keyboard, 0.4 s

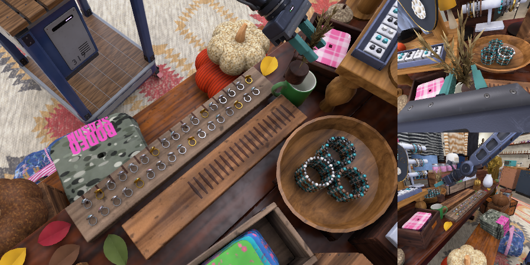R 267 509 422, 74 47 -47, -54 0 -84, 35. Camera 754, 1 92 39, 100 -1 0

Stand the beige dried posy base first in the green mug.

> d13 f3 w5 x4
